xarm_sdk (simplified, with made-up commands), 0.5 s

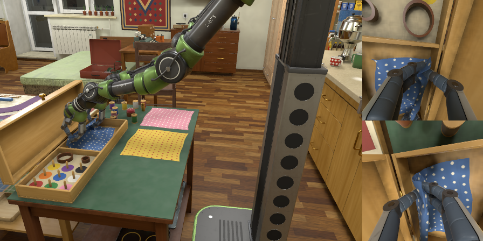R 732 -77 814, 25 0 -97, -97 4 -25, 0, tips 0 -7 145, 12 3 146, -12 3 147. L 740 104 833, 25 0 -97, 97 1 25, 0, tips 0 7 144, 12 -2 146, -12 -4 146. Base. Camera 178 1027 1371, 11 -90 -42, -99 -13 1
right.set_servo_cartesian([732.2, -77.2, 813.6, -165.4, 0.4, -92.3])
right.set_gripper_position(0)
right.move_thumb(0.0, -6.9, 144.8)
right.move_index(11.5, 3.4, 146.5)
right.move_middle(-11.5, 2.8, 146.7)
left.set_servo_cartesian([740.1, 103.6, 832.9, 165.6, 0.1, 90.8])
left.set_gripper_position(0)
left.move_thumb(0.0, 6.9, 143.6)
left.move_index(11.5, -2.2, 145.7)
left.move_middle(-11.5, -3.8, 146.3)
base.move(0.0, 0.0, 0.0)

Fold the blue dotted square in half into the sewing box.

right.set_servo_cartesian([736.8, -76.0, 810.9, -165.0, 0.4, -92.3])
right.move_thumb(0.0, 23.6, 124.8)
right.move_index(11.5, -22.4, 131.4)
right.move_middle(-11.5, -22.6, 131.3)
left.set_servo_cartesian([744.4, 103.5, 829.9, 164.8, 0.2, 90.8])
left.move_thumb(0.0, -21.5, 125.3)
left.move_index(11.5, 19.4, 132.9)
left.move_middle(-11.5, 20.8, 131.8)
base.move(0.1, 0.0, 0.0)
